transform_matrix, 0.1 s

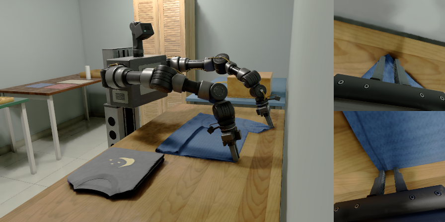R 745 -239 16, 28 4 -96, -18 98 -1, 21. L 764 262 17, 37 6 -93, 18 -98 1, 21. Base. Camera 1123 -1311 527, -54 80 -26, 83 55 -4
right matrix: -0.943 -0.182 0.279 0.745 -0.178 0.983 0.039 -0.239 -0.282 -0.012 -0.959 0.016; gripper: 0.021
left matrix: 0.910 0.184 0.370 0.764 0.173 -0.983 0.063 0.262 0.376 0.006 -0.927 0.017; gripper: 0.021
base: 0.000 0.000 0.000

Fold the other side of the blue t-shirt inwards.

right matrix: -0.943 -0.182 0.278 0.744 -0.177 0.983 0.044 -0.235 -0.281 -0.007 -0.960 0.012; gripper: 0.017
left matrix: 0.911 0.184 0.368 0.764 0.172 -0.983 0.065 0.263 0.374 0.004 -0.927 0.013; gripper: 0.017
